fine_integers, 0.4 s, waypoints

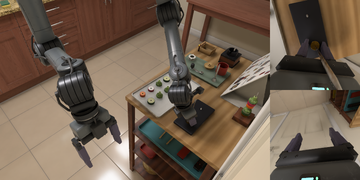R 456 -309 233, 34 0 -94, 0 100 0, 94. L 500 114 37, 16 39 -91, 92 -39 0, 43. Base. Camera 725 -443 760, -51 49 -71, 69 72 0
45576,-30924,23292,-3,27989,6,9400,49993,11385,3665,-23820,-15717,-5259,4339,0,0,0

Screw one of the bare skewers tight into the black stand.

45595,-30939,23234,-88,28075,21,9400,50004,11329,3690,-23809,-15686,-5248,0,-4,21,0
